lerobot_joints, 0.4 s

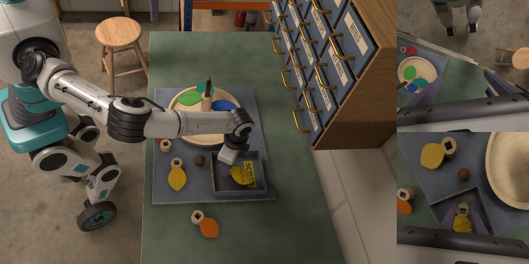R joints -55 111 26 71 -67 66 -130, 426 -594 841, 0 0 -100, 86 51 0, 36. L joints 121 4 -95 73 -60 97 -111, 440 -28 1103, 0 0 -100, 0 100 0, 128. Torso joints 336. Camera 37 -935 1762, 34 46 -82, 84 -54 5
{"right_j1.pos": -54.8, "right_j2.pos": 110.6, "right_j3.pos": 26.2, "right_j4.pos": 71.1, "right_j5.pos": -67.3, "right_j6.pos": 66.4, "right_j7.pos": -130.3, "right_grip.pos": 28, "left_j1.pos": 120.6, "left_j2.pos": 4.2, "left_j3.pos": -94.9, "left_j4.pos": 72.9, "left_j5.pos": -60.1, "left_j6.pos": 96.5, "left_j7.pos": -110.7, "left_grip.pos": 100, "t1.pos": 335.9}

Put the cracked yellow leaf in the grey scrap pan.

{"right_j1.pos": -55.9, "right_j2.pos": 111.6, "right_j3.pos": 24.6, "right_j4.pos": 70.7, "right_j5.pos": -65.6, "right_j6.pos": 64.1, "right_j7.pos": -130.9, "right_grip.pos": 44, "left_j1.pos": 120.6, "left_j2.pos": 4.2, "left_j3.pos": -94.9, "left_j4.pos": 72.9, "left_j5.pos": -60.1, "left_j6.pos": 96.5, "left_j7.pos": -110.7, "left_grip.pos": 100, "t1.pos": 336.1}
